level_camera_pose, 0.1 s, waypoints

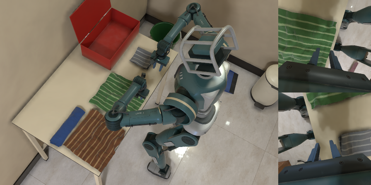R 234 1674 1075, -5 99 -9, -88 0 48, 33. L 114 1676 867, 4 99 10, 87 1 -50, 32. Base. Camera 1758, 6 88 47, 100 -7 0
R559918519495599491412500548033 L528919467504599510587501450032 B500500500

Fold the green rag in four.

R558919519495599491413500549033 B500593501
